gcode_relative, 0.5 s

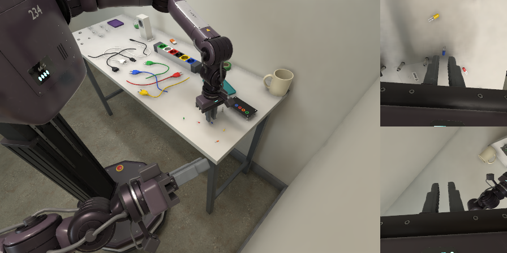R 501 -170 1064, 78 62 -4, -43 49 -76, 15. L 506 177 828, 0 0 -100, -78 -63 0, 15. Camera 523 -361 1416, -12 63 -77, 99 13 -5

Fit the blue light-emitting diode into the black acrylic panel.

T2 G91 G1 X0.8 Y-0.4 Z-14.2 A-0.2 B0.2 C0.0 S14.5
